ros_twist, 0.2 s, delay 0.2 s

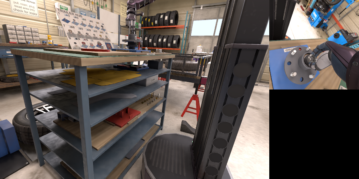R 440 -169 1002, 0 0 -100, -33 94 0, 21, tips 10 24 104, 20 58 105, 5 57 104, -8 34 53, -18 33 48. Base. Camera 131 707 891, 28 -91 -30, -95 -31 5

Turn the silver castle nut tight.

twist: {linear: {x: -0.002, y: 0.004, z: 0.000}, angular: {x: 0.02, y: 0.02, z: -0.95}}
gripper: {position: 0.005}
thumb: {thumb_x: 0.001, thumb_y: 0.005, thumb_z: -0.001}
index: {index_x: 0.000, index_y: -0.008, index_z: -0.003}
middle: {middle_x: 0.000, middle_y: -0.006, middle_z: 0.000}
ring: {ring_x: 0.000, ring_y: 0.000, ring_z: -0.007}
little: {little_x: -0.001, little_y: 0.001, little_z: -0.005}
cmd_vel: {linear: {x: 0.000, y: 0.000}, angular: {z: 0.00}}
